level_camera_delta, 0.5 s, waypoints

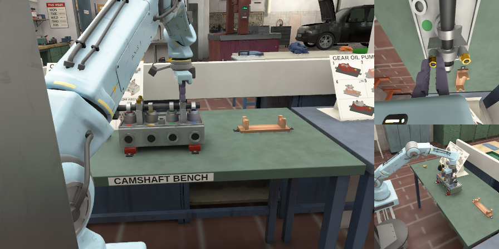R -21 218 876, 0 100 0, -16 0 99, 12. Base. Camera 395, -1 34 94, 100 2 0

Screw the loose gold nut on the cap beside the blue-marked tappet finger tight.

R505500499501619500495 B500500500
